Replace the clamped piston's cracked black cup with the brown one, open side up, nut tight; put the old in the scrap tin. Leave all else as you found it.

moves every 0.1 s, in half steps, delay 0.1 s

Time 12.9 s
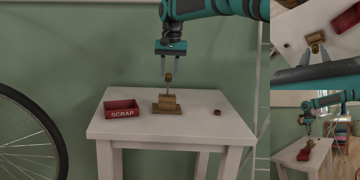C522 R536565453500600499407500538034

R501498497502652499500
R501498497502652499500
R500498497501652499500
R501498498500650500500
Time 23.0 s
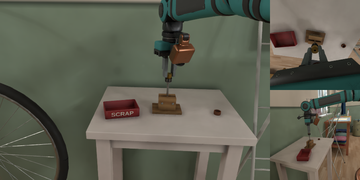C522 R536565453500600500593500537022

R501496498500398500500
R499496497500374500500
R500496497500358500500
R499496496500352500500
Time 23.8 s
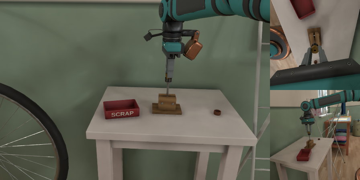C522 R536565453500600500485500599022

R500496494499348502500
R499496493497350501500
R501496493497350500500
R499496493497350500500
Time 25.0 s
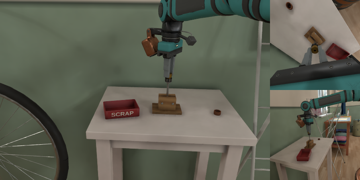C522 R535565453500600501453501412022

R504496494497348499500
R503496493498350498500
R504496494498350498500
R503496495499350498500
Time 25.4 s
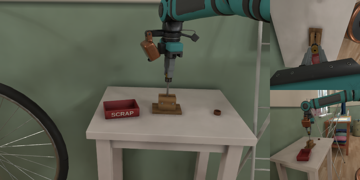C522 R535565453500600500534500406022

R503496495499350497500
R504496495500352497500
R502496496499364498500
R503496496499384498500
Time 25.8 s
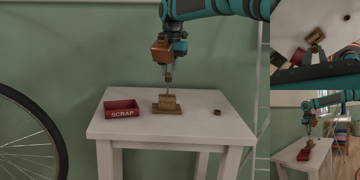C522 R536565453500600500592500461022

R503496497499422498500
R501496496500458498512
hold
hold
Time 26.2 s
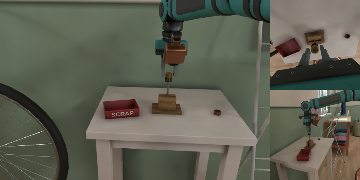C522 R536564453500600500600500503034

R500498498500500500500
hold
R502496498
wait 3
R500498498500530500500
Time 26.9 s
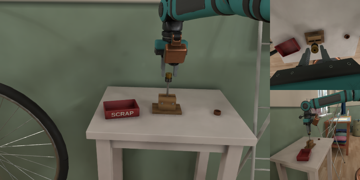C522 R536564453500600500600500504034

R500498498502564500500
R500498498502602500500
R502496498502626500500
R501496498500642500500
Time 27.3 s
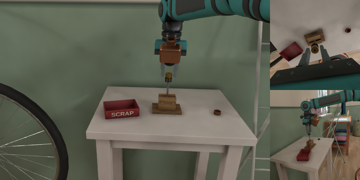C522 R536564453501600500597500477034

R501496497500648500500
R500498497500650500500
R501498496500650500500
R502498497502652501500
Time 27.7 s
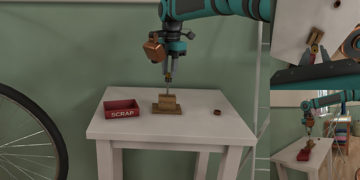C522 R536564453501600500552499415034

R501496496502652501500
R500496498502652500500
R500496498502650500500
R501498498500650500500
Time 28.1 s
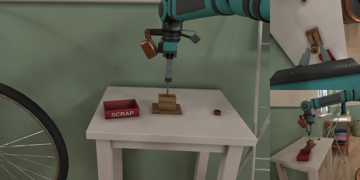C522 R536564453501600500461500408034

R501498497500650500500
R500498497500650500500
R500496497501652498500
R499496497501652498500
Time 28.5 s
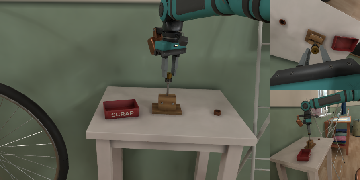C522 R536564453500600499406500466034

R501496496500652498500
R500498498502650500500
R502498498502650500500
R501498497502650499500
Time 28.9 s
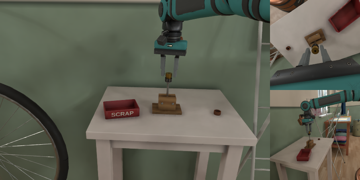C522 R536564453500600499412500547034

R501496497500650500500
R500496497500652500500
R501496498500652500500
R501496498500652500500
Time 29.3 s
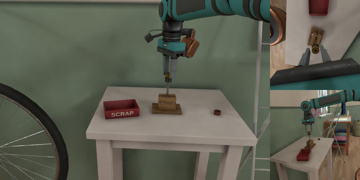C522 R536564453500600500476500597034

R500496498500650500500
R502498498500650500500
R501498498500648500500
R501498497500636500500
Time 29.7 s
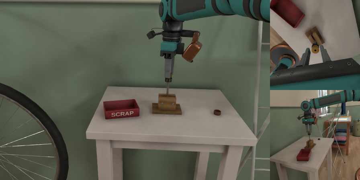C522 R536564453500600500546500589034

R500496497500614500500
R500496497500576500500
R501496498500542500500
hold
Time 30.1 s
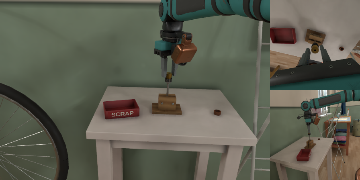C522 R536564453500600500592500538034

hold
hold
R501498496500500500466
hold
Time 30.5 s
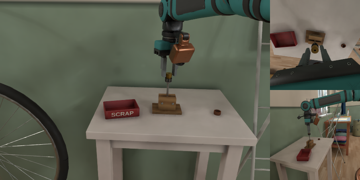C522 R536564453500600500594500534034

hold
hold
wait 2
R501496496500468500500
R501496496500436500500
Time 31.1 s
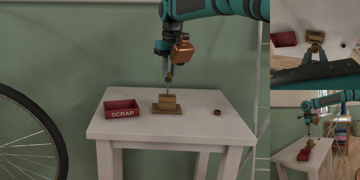C522 R536564453500600500594500534023

R501496496500398500500
R500496496500374500500
R500496497500358500500
R499496496500350500500
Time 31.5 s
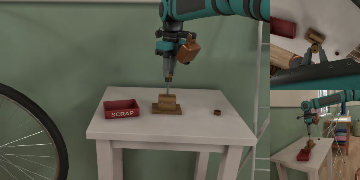C522 R536564453500600500570500571023

R499496496500348500500
R500496496500348500500
R499496494498348500500
R500496494498348500500
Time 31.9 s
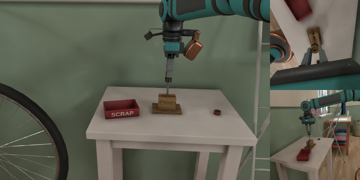C522 R536564453500600500485500599023

R500496494498348500500
R499496493498348499500
R501496493497348500500
R499496493497348500500
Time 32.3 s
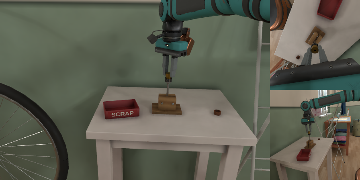C522 R536564453500600500417500556023

R501496493497348499500
R500496492498348499500
R501496492498348500500
R501496492498348500500
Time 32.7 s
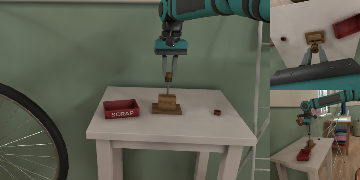C522 R536564453500600500401500486023

R503496492498348499500
R503496492498348499500
R503496491499348499500
R503496493499348498500
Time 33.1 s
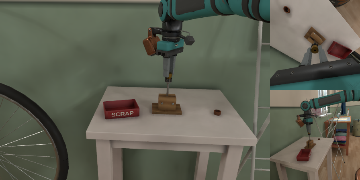C522 R535564453500600500453500412023

R504496494499348498500
R503496493500348498500
R504496494500348498500
R503494495500348498500
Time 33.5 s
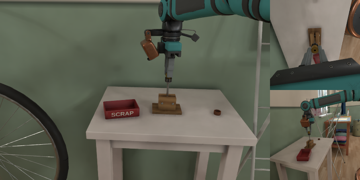C522 R535564453500600500534500406023

R503494495500348500500
R504492495500352500500
R502492496499364498500
R503492496500384500500
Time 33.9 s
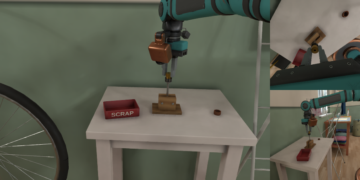C522 R536564453500600500588500452023

R503492497500422500500
R502492498500458500500
hold
hold
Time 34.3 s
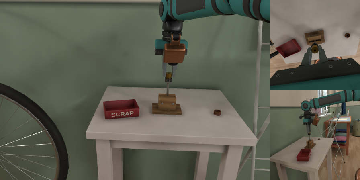C522 R536564453500600500600500502023

hold
hold
R500496498
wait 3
R500496498500500500510
hold
